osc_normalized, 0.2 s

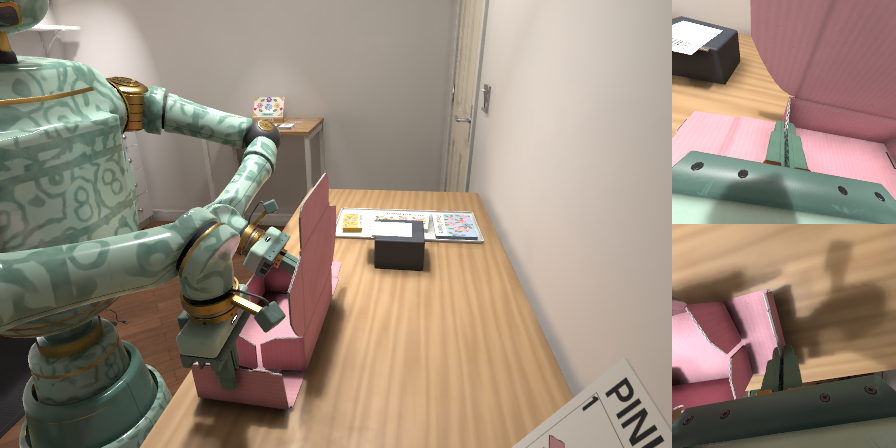R 519 -172 57, 0 7 -100, 9 -99 -7, 2. L 529 123 50, 87 5 -48, 6 -100 0, 2. Base. Camera 790 -547 474, -26 88 -40, 96 28 -3

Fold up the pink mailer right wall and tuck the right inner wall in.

[-0.005, 0.060, 0.154, -0.060, 0.006, 0.000, 1.00, 0.000, 0.000, 0.000, 0.000, 0.000, 0.000, 1.00, 0.000, 0.000, 0.000]
